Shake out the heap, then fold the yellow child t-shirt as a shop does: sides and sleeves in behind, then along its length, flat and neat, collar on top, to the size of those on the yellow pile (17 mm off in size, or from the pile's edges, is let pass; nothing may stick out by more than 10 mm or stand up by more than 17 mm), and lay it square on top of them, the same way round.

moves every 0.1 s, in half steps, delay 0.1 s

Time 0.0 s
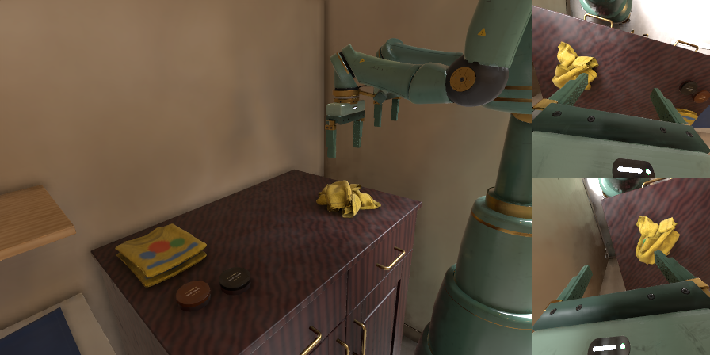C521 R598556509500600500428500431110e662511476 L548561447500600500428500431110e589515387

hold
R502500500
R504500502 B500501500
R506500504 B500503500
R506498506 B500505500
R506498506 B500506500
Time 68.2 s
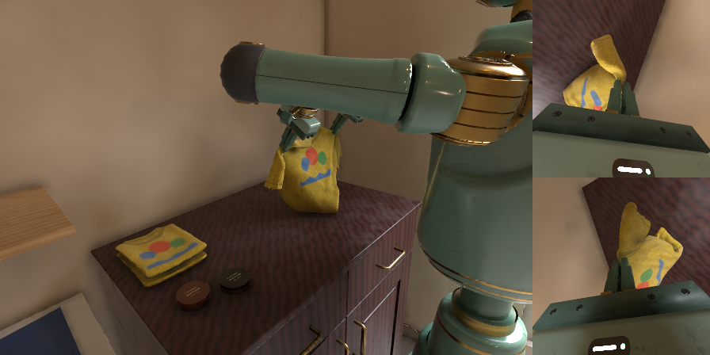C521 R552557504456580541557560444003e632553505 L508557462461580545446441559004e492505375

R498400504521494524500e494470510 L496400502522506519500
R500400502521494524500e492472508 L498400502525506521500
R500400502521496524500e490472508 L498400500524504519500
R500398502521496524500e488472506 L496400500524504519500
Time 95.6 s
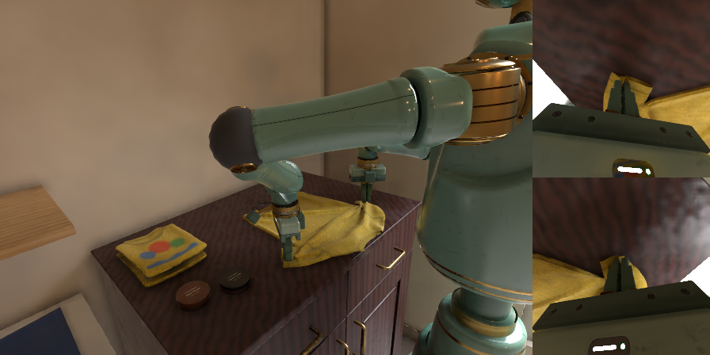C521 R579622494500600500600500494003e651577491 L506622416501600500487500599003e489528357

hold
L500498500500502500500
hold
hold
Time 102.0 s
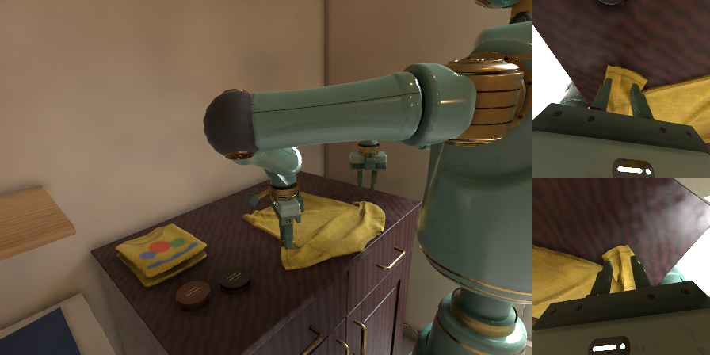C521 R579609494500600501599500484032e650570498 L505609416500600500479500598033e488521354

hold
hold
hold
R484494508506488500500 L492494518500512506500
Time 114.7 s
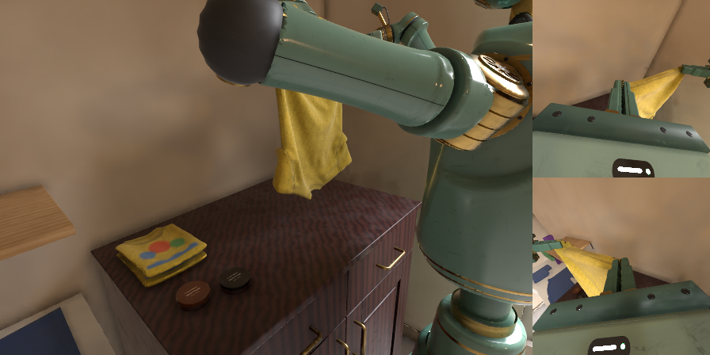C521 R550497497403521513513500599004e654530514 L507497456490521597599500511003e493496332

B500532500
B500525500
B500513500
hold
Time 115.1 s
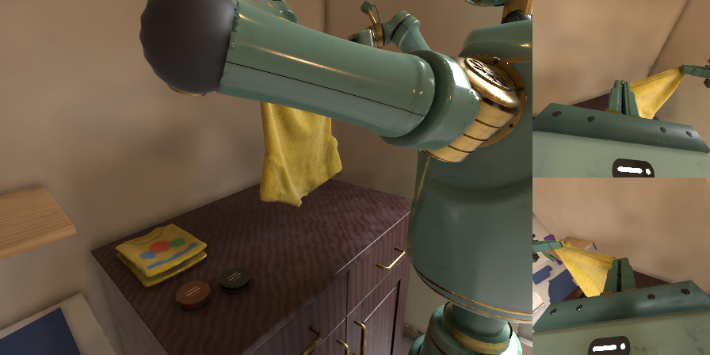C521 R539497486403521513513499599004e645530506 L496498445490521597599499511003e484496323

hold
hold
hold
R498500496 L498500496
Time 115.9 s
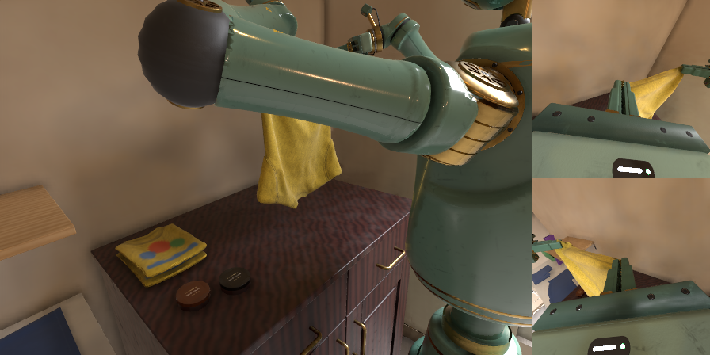C521 R540500487403521513514499599004e647530505 L496500446490521597599500511003e482502324

R500534498e512516506 L500534498e484578516
R504516498e508504502 L504516498e490556514
Re508494500 L504502498e494530510
hold
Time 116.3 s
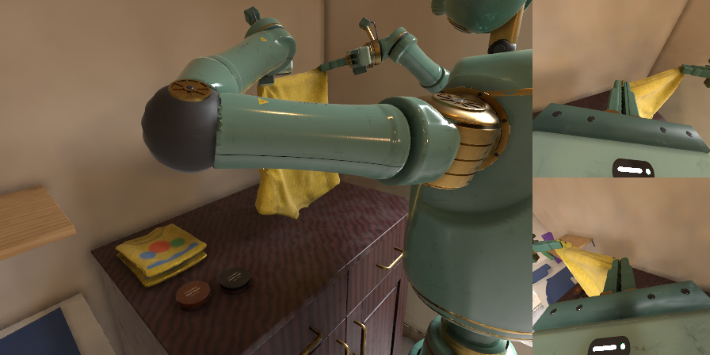C521 R539507487403521513513499599004e649532507 L496508446490521597599499511003e479518327

hold
hold
hold
hold
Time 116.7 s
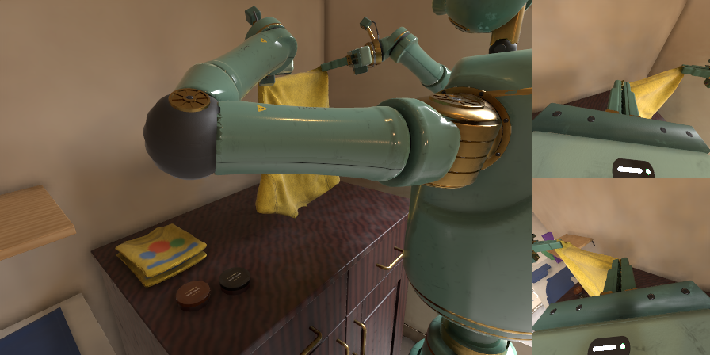C521 R539507487403521513513499599004e650532507 L496508446490521597599499511003e479519328

L502498498
hold
hold
hold
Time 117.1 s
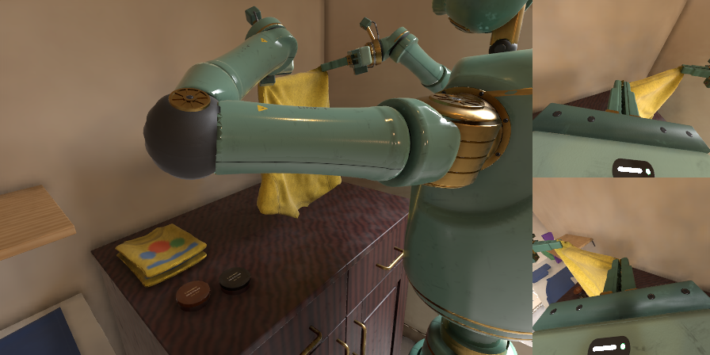C521 R539507487403521513513499599004e650532507 L496507446490521597599499511003e479519328

hold
hold
hold
hold
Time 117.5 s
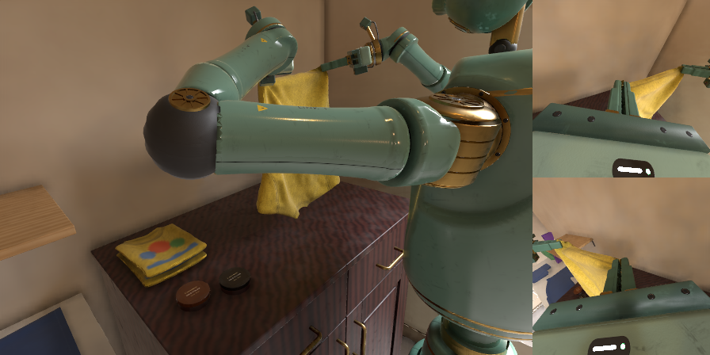C521 R539507487403521513513499599004e650532507 L496507446490521597599499511003e479519328

hold
hold
hold
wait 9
R506462508 L500460500
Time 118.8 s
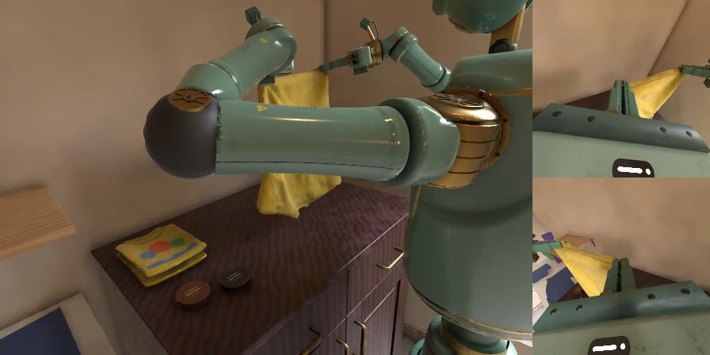C521 R539507487403521513513499599004e650532507 L496508446490521597599499511003e479519328

R510430514 L500428502500500502500
R508442510 L504442500
R500486508500502500500 L498484504
R475540529 L473540527
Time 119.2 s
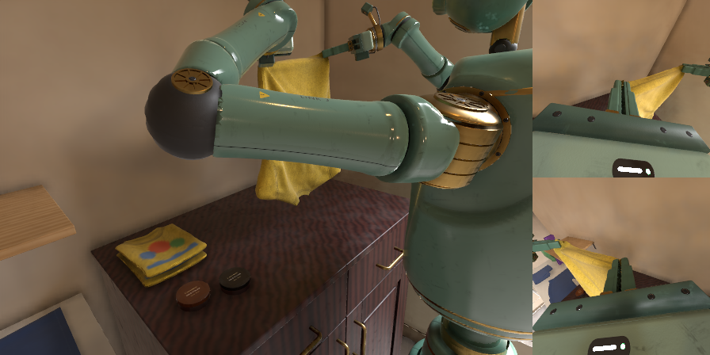C521 R541498489403521513513500599004e649527507 L497498446490521597599500511003e479515330

R453576549 L451578547
R461564543 L459564541
R490518512 L488518510
R537446463500500500500 L535446461
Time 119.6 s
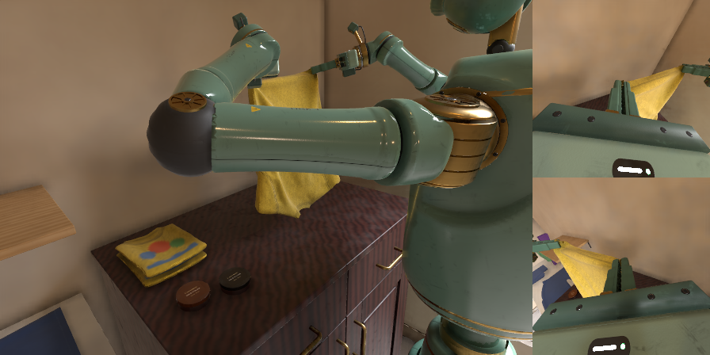C521 R533509497403521514514500599004e647534507 L489509454490521597599500510003e477521333

R564402432 L564402430
R553422447 L553424445
R516480486 L516480486
R467552535 L467550535
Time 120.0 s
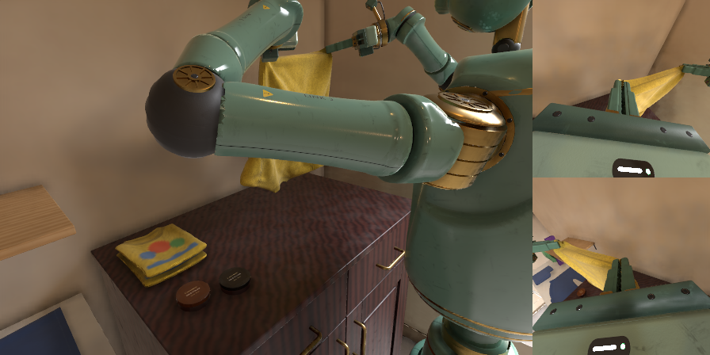C521 R543495486403521514514500599004e649525506 L499495443489521597599501511003e479514330

R441594561 L441596561
R457576545 L455578545
R490526510 L490526510
R533466467 L533466465
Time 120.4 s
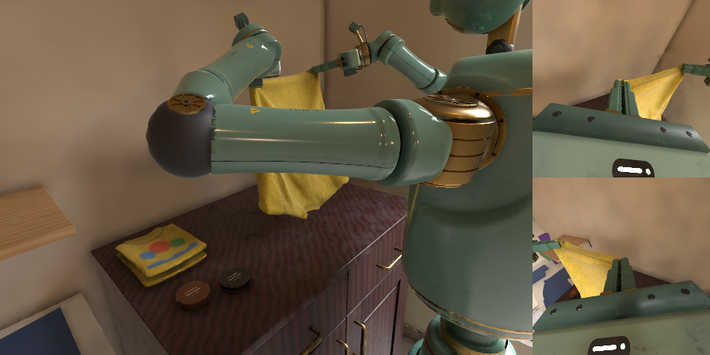C521 R534509496403521513514500599004e648533507 L490509453490521597599500510003e477521333

R559440441 L557438439
R547464453 L545464451
R518506482 L518506482
R498520502 L498520502
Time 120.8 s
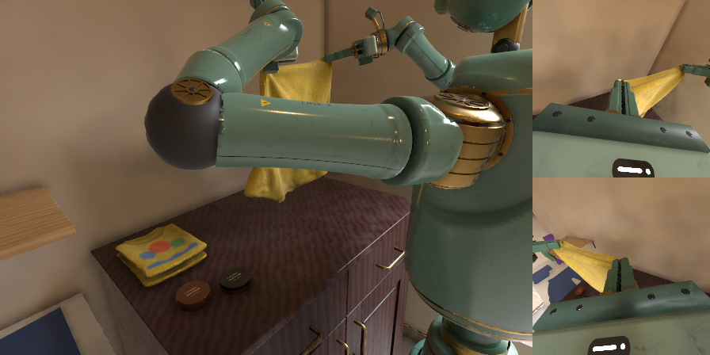C521 R543502486403521514514500599004e651528506 L499502444489521597599501511003e479517328

hold
hold
R504498496
hold
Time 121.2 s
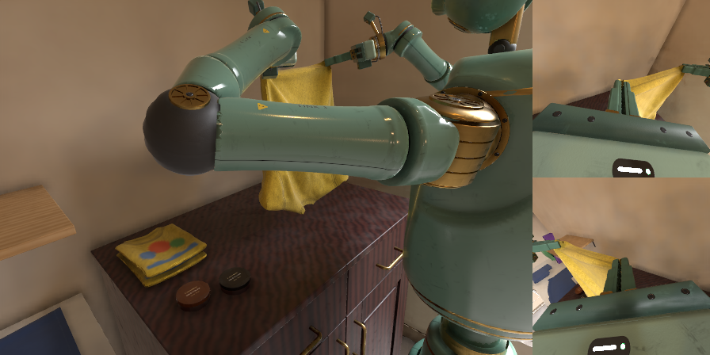C521 R542504487403521513514500599004e652529506 L498504444490521597599500511003e479518328

hold
R498502502
R500502502 L500500500
L500500500
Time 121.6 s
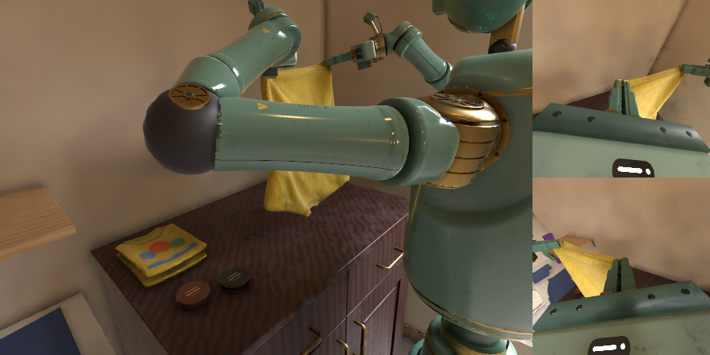C521 R542504487403521513514500599004e652530506 L498504444490521597599500511003e479518328

hold
hold
R500498500
R504500496500498500500 L504500496500504500500
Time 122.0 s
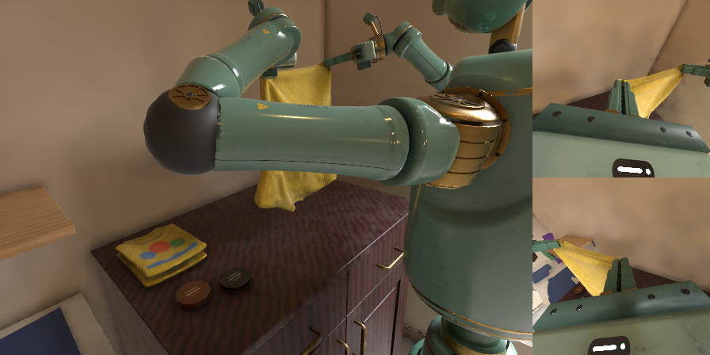C521 R542504487403521513514500599004e652530506 L498504445490521597599500511003e479518328

R518504482500484496500 L518504482496516500500
R529508467502470494500 L529506469494528500500
R537506461502464494500 L537506461494536502500
R539506459500464494500 L539508459494538502500
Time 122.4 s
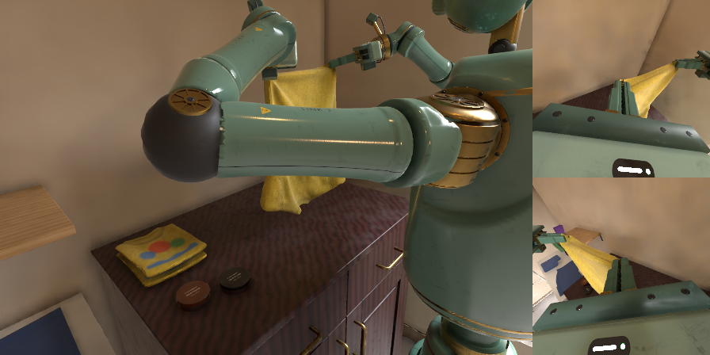C521 R546506483403524501500499600003e656530506 L502505441502524597600501497003e480519324

R539508461500462492500 L537508459492538500500
R539508461500462492500 L537506459492536500500
R537504465500466494500 L535506463492534500500
R533506467502470494500e508504496 L535506467494532502500e492538510
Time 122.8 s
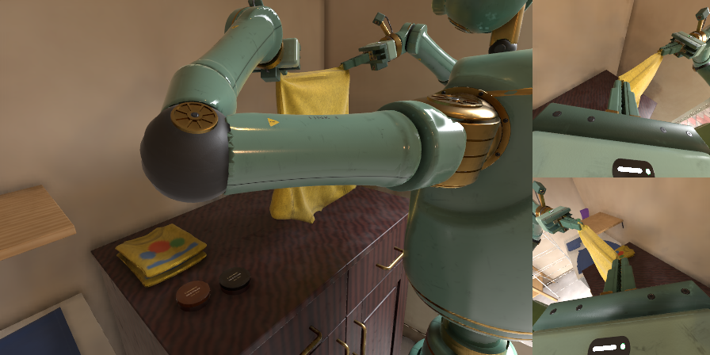C521 R553507476406528479478500598003e663531504 L508507433524528593597501475003e481522318

R533506467502474494500e502516500 L531506465494528502500e491558522
R535506463502476494500e498522500 L531508461494524502500e494550514
R539508459504478494500e500520498 L537508459494520504500e498532504
R543508457504478494500e500518498 L543510457494520504500e500524502
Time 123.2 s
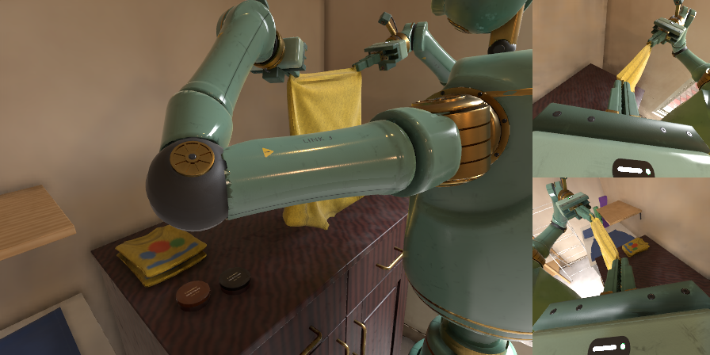C521 R561509469414532461459500591003e664534503 L516508425542532585589500455003e480530320

R543508457504480494500e498518500 L543510457494520504500e500524502
R541510457504480494500e496518500 L541510457494522504500e500520502
R539510457504480494500e494518500 L539508457492522504500e498518502
R541508457504480494500e490516500 L541508455492522504500e500512502
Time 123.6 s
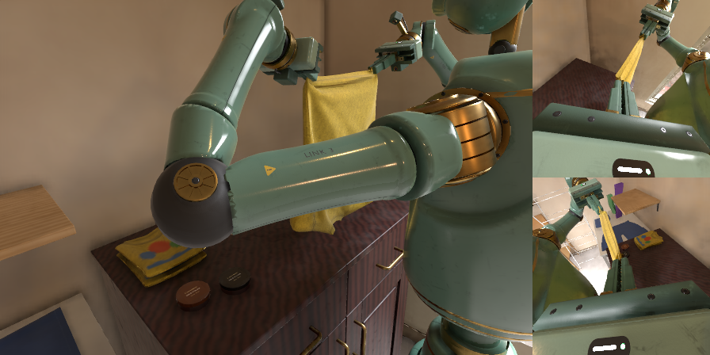C521 R568510461420536452448499585003e665538503 L523510418551536578584501445003e480535319

R543508459504480492500e488516500 L543510455494520504500e500510502
R543510459504478492500e486518502 L541510457494520504500e500514504
R533508467502482494500e486514502 L533508463494518504500e498512508
R518504482e492508502 Le500504508
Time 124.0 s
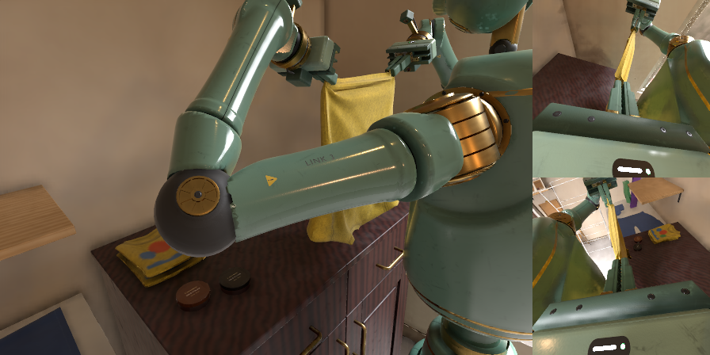C521 R578513451431541441435500576003e663541503 L533512408561541568574501433003e481537320

L506500494
hold
hold
hold
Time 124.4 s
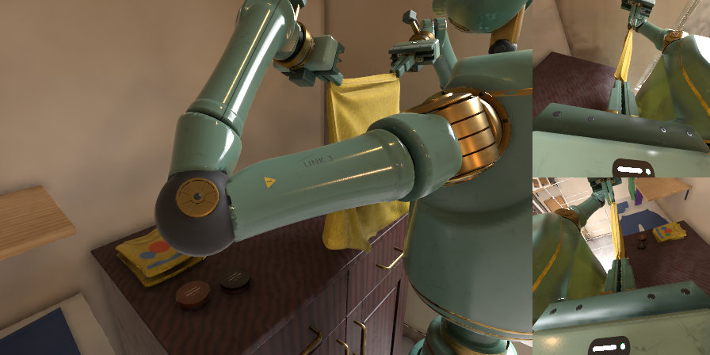C521 R579513450432542439433500575003e662542503 L534513407563542565572500431003e480538321

hold
hold
hold
hold
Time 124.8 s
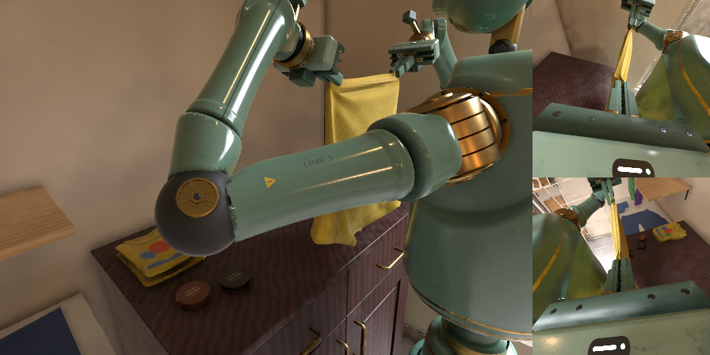C521 R579513450432542439433500575003e662542503 L534513407563542565572500431003e480538321

hold
hold
hold
hold
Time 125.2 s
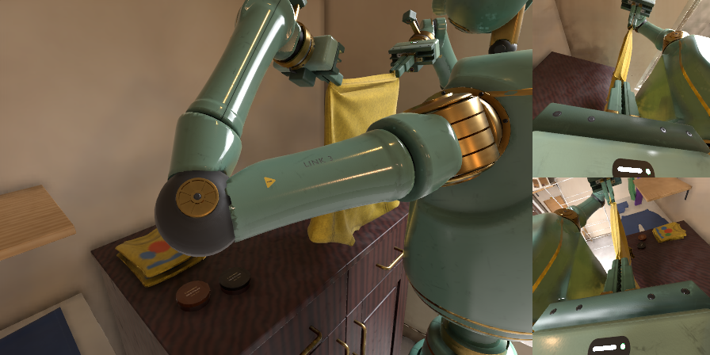C521 R579513450432542439433500575003e662542503 L534513407563542565572500431003e480538321

hold
hold
hold
hold
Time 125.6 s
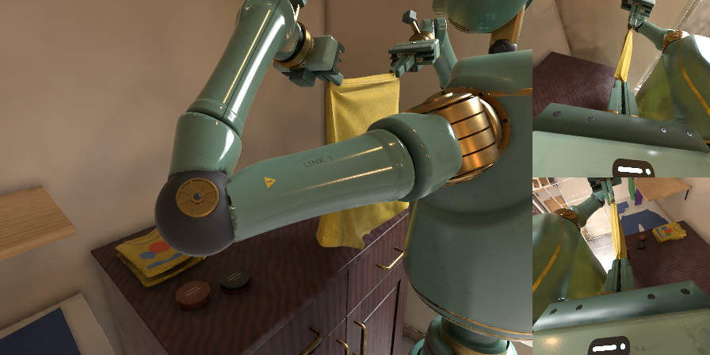C521 R579513450432542439433500575003e662542503 L534513407563542565572500431003e480538321

hold
hold
hold
hold
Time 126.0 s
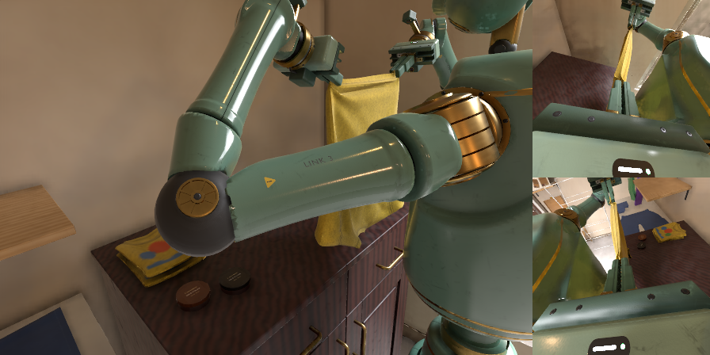C521 R579513450432542439433500575003e662542503 L534513407563542565572500431003e480538321

hold
hold
hold
hold
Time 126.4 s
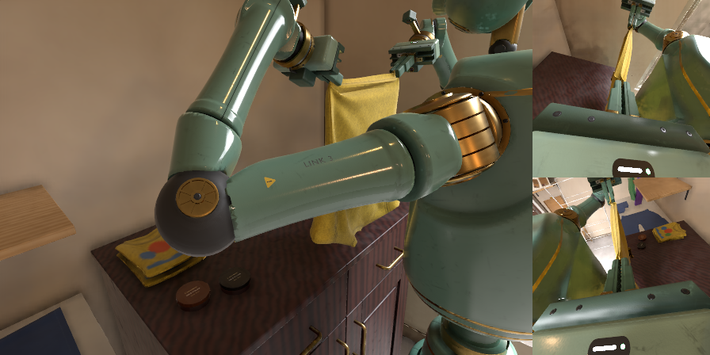C521 R579513450432542439433500575003e662542503 L534513407563542565572500431003e480538321

hold
hold
hold
hold
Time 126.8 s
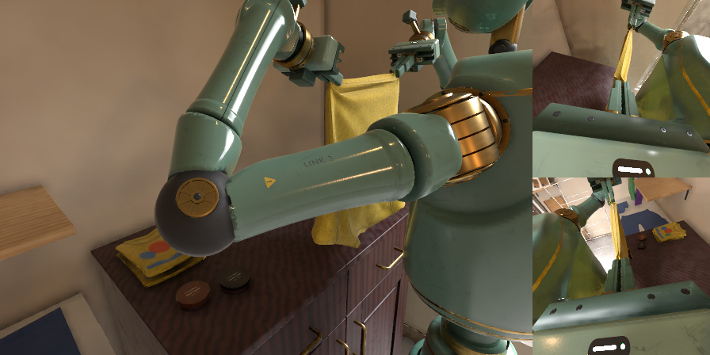C521 R579513450432542439433500575003e662542503 L534513407563542565572500431003e480538321

hold
hold
hold
hold
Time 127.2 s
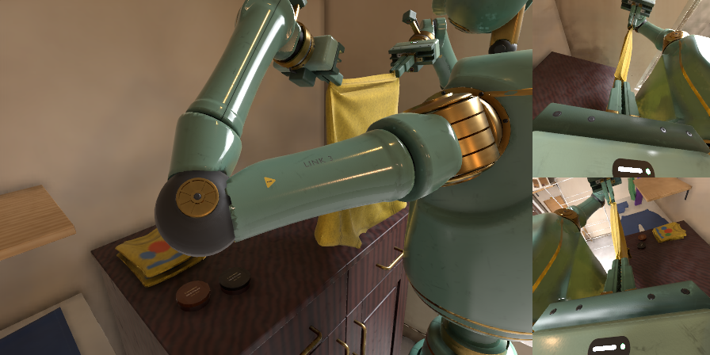C521 R579513450432542439433500575003e662542503 L534513407563542565572500431003e480538321

hold
hold
hold
hold
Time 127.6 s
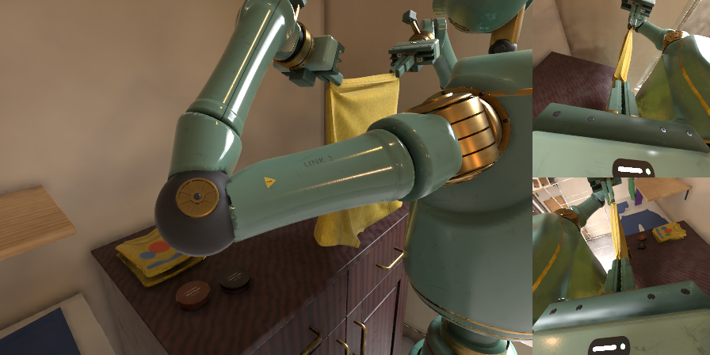C521 R579513450432542439433500575003e662542503 L534513407563542565572500431003e480538321

hold
hold
hold
hold
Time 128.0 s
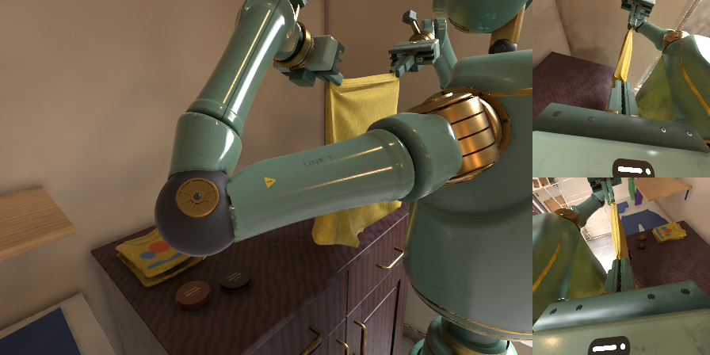C521 R579513450432542439433500575003e662542503 L534513407563542565572500431003e480538321

hold
hold
hold
hold
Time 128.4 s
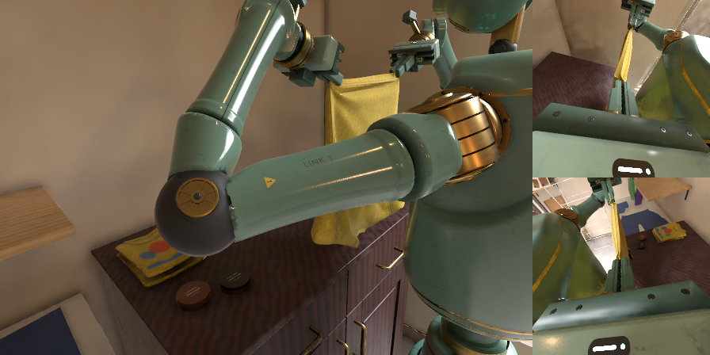C521 R579513450432542439433500575003e662542503 L534513407563542565572500431003e480538321

hold
hold
hold
hold
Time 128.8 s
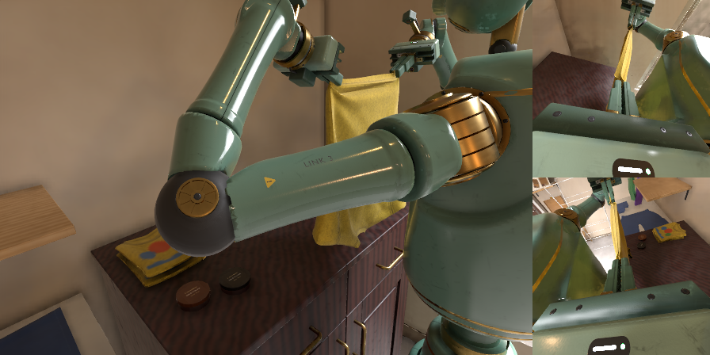C521 R579513450432542439433500575003e662542503 L534513407563542565572500431003e480538321

hold
hold
hold
hold
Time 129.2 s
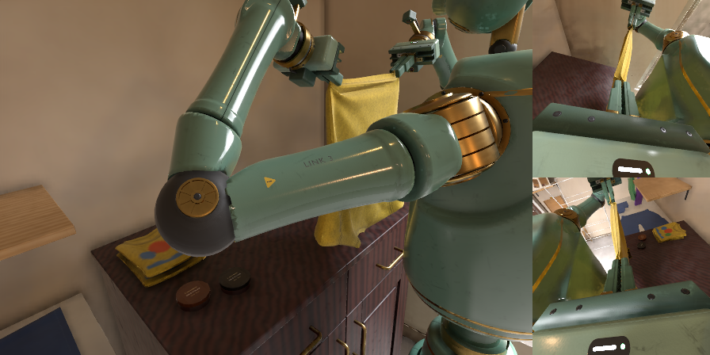C521 R579513450432542439433500575003e662542503 L534513407563542565572500431003e480538321

hold
hold
hold
hold
